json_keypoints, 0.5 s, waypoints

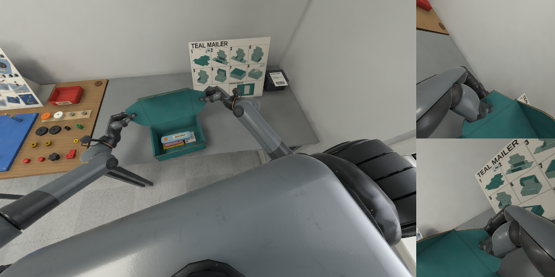R 552 -153 971, 28 93 -26, 94 -32 -14, 0, tips 17 40 123, 24 54 124, 6 52 125, -13 50 121. L 570 162 968, 25 -96 9, -96 -23 17, 0, tips 17 -37 123, 24 -51 125, 6 -50 123, -13 -47 121. Base. Head -20 63. Camera 108 -22 1458, 43 -16 -89, -34 -94 0
{"right": {"points": [518.6, -264.3, 1002.2, 542.7, -150.1, 972.5, 561.4, -156.5, 969.8], "thumb": [16.9, 39.9, 123.4], "index": [24.1, 54.1, 124.4], "middle": [5.6, 51.8, 125.0], "ring": [-12.8, 50.0, 120.7]}, "left": {"points": [540.0, 278.1, 957.3, 560.3, 160.0, 969.5, 579.5, 164.7, 966.1], "thumb": [17.0, -36.9, 123.0], "index": [23.8, -50.6, 125.0], "middle": [5.6, -49.5, 123.1], "ring": [-12.6, -47.3, 120.5]}, "base": [0.0, 0.0, 0.000], "head": [-0.349, 1.099]}

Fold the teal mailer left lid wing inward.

{"right": {"points": [463.5, -233.9, 1014.1, 524.9, -136.8, 978.0, 540.1, -149.6, 975.1], "thumb": [22.4, 73.3, 105.9], "index": [23.1, 37.1, 115.9], "middle": [5.6, 40.1, 118.0], "ring": [-11.9, 43.0, 117.2]}, "left": {"points": [479.5, 252.3, 969.7, 538.4, 147.4, 975.2, 554.9, 158.5, 972.4], "thumb": [22.1, -70.0, 106.0], "index": [21.9, -28.0, 114.0], "middle": [5.6, -43.6, 119.0], "ring": [-12.6, -44.1, 119.4]}}
